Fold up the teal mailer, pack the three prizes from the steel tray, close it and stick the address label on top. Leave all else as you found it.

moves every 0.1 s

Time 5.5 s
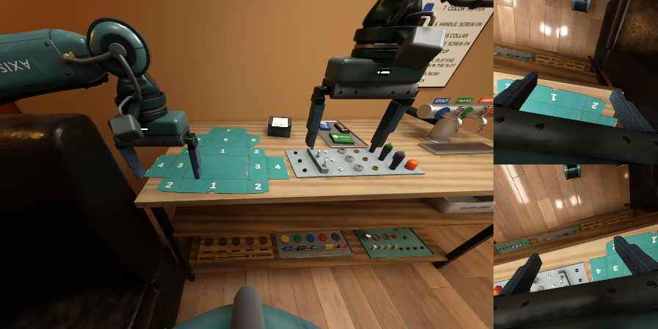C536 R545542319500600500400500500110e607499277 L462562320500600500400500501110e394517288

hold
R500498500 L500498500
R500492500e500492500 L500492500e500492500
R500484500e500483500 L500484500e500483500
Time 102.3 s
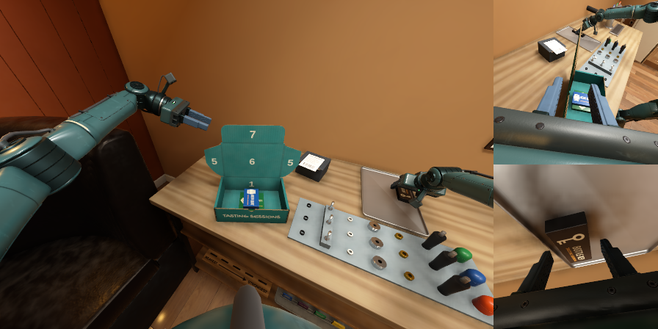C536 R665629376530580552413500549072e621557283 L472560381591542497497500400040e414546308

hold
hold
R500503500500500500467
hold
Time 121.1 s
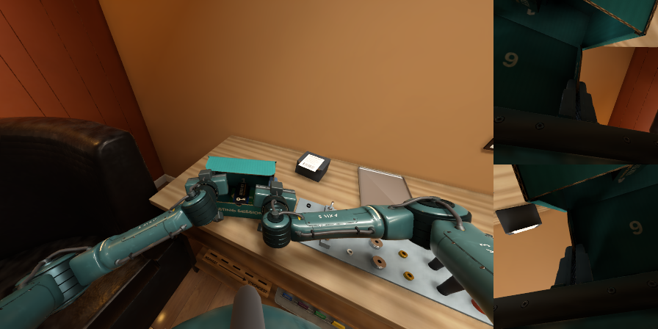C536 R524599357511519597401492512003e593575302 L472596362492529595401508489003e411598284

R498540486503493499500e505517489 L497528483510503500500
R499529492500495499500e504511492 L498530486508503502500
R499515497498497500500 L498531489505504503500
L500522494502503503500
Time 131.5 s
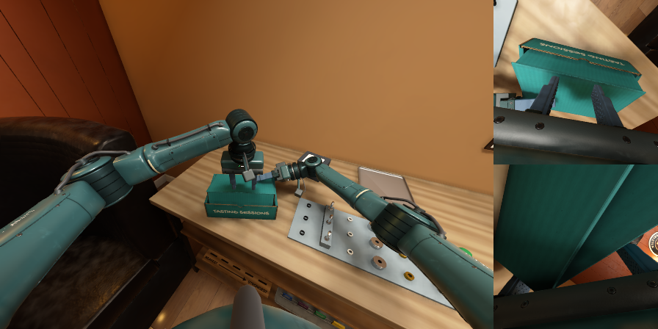C536 R511616375407537503470431434110e582581302 L499599349501599510400500505050e432559312

L492523510489500501500
R504502500 L497527503492500500500e504509499
R523488504 L500524500496500500500e503508499
R543470508500501499460 L500521500e502508499
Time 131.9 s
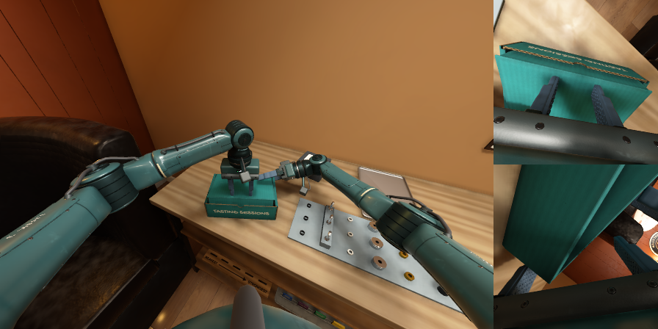C536 R518612376407538504469431435109e585580302 L498609350500600499400500505051e434562312

R552463506501501495500 L501517500
R551466503501501488500 L500514501
R541470500501502476500 L500512501
R528475497502503466500e527454498 L500510500
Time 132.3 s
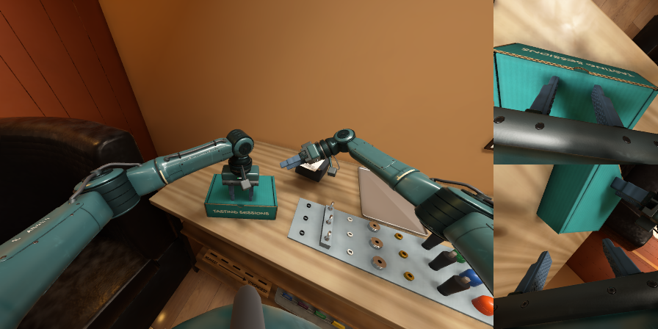C536 R538598378421561507450443434073e598568301 L498615350500600500400500505051e434565311

R522478496503503462500
R520480497503504464500
R513487499502503478500 L500501500
R505495500500501492500
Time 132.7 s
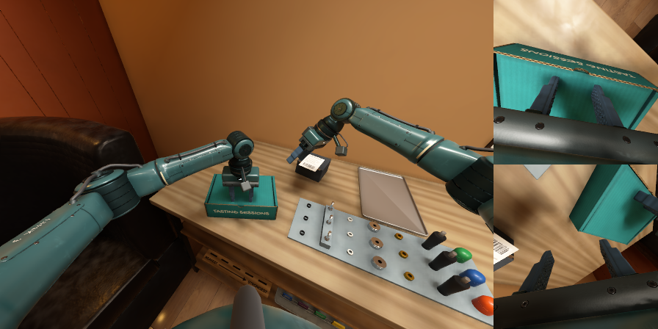C536 R545591377454588513429472435070e603551301 L498615350500600500400500505050e434566311

hold
R499501500
hold
L500502500
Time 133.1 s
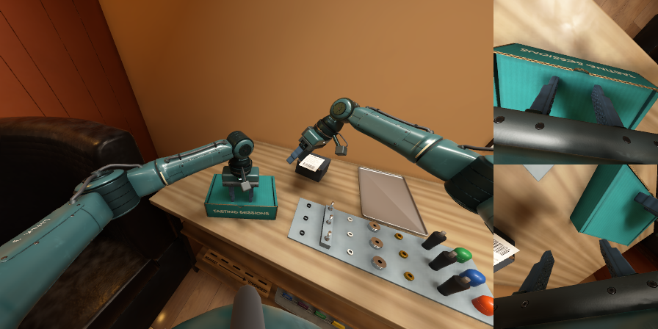C536 R545592376454588512429472435070e602551302 L498615350500600500400500505051e434566311

L499500501500500500480
L496480506500500499500
R501501501501500498480 L493460514
R506503504507500487500 L488459528500500498500
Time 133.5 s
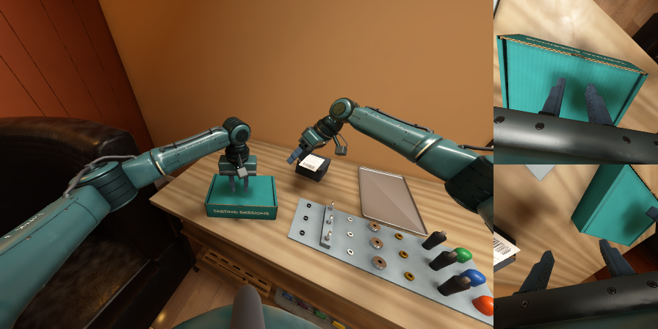C536 R546592377457589514428476435065e602551302 L496605355501600500400501505030e433561312

R511505507514501476500 L484472542500501496500
R513505509517501471500 L481478550500501495500
R513506510516501470500 L483482547500500496500
R514506510516501470500 L490489529
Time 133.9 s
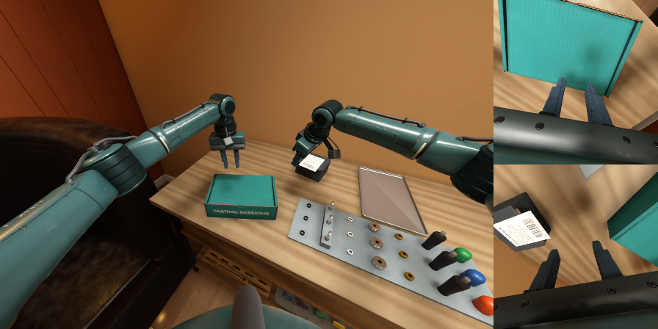C536 R551595381498593537427524436050e602546302 L488596374507600499400507505030e440553314

R514507509516501470500e488488507 L496497511
R514507509515501469500e483491510 Le499496500
R515506510515502469500 L500500500501500500500
R515506510515502469500
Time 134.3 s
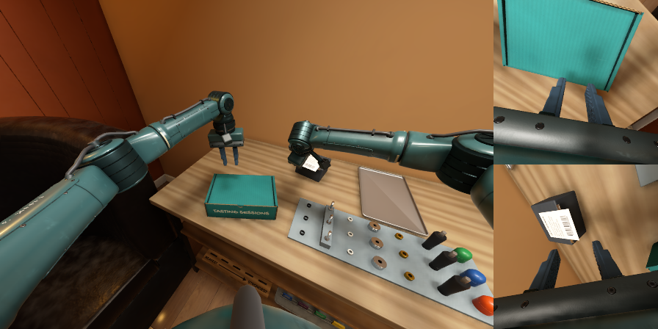C536 R558597385538572557448568448050e595542306 L488595375507600500400507506030e441550314

R514506509513502471500
R508503506509502482500
hold
hold
